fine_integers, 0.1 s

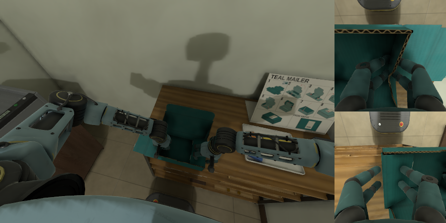R 363 -104 926, 5 13 -99, 1 99 13, 39, tips 19 -27 131, 19 28 131, -19 26 131, -19 -28 131. L 391 103 883, 16 -2 -99, 3 100 -1, 0, tips 18 9 130, 19 -5 130, -19 -6 130, -19 9 131. Base. Camera 126 17 1544, 59 14 -79, 23 -97 0
36259,-10371,92601,284,30828,2077,3888,1883,-2682,13080,1857,2827,13084,-1857,2593,13073,-1857,-2830,13087,39104,10346,88347,499,29793,-202,0,1825,859,13014,1857,-545,12969,-1857,-573,13010,-1857,851,13061,0,0,0

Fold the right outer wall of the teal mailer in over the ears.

36288,-10029,90452,376,30664,1313,3136,1883,-2281,13080,1857,2327,13084,-1857,2193,13073,-1857,-2330,13087,39104,10321,88199,510,29814,-232,0,1854,-137,12589,1857,831,12280,-1857,885,12291,-1857,-679,12371,-4,-5,2
